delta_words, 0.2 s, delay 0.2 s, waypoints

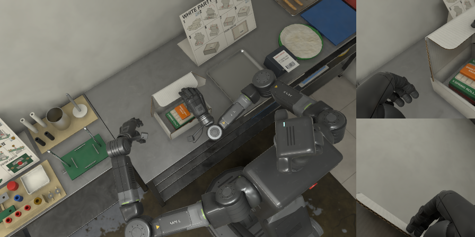R -43 1225 660, -52 35 78, -19 -94 29, 5, tips 15 35 125, 21 53 125, 4 56 127, -13 52 122, -27 54 109. L -221 1258 494, 33 94 11, 24 4 -97, 62, tips 15 -8 124, 21 -85 125, 4 -85 126, -12 -86 122, -28 -87 110. Base. Camera 2261, -5 91 40, 100 5 0

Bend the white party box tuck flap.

R up 37 tipnear 7 tipright 5 open 6t500496500i500504500m500504500r500504500l500503500 L right 0 tipaway 0 close 21t500482498i500511499m500508499r500504500l500504500 B500500500
